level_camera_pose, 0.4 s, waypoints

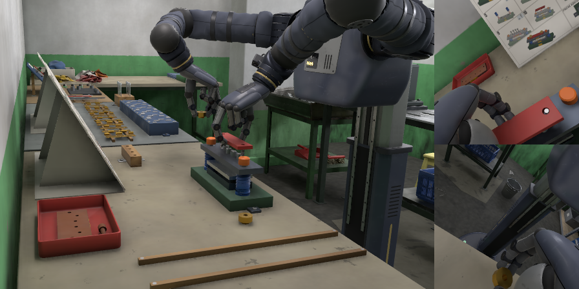R -36 199 1243, 0 100 5, 94 -2 34, 19, tips 14 29 124, 24 63 126, 6 63 125, -10 43 56, -22 42 51. L 43 225 1043, -5 100 5, 93 3 36, 30, tips 13 -26 124, 23 -70 125, 5 -71 125, -10 -43 56, -22 -42 51. Base. Camera 352, 1 23 97, 100 -3 0
R491550561500600505594498534019t500500500i500500500m500500500r500500500l500500500 L511556511495600505593503536030t500500500i500500500m500500500r500500500l500500500 B500500500

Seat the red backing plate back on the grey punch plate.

R491550561500600506594498534004t502517495i498489496m501495498l501499501 L511559511495600505593503536015t504466486i498518495m500518493l501501501
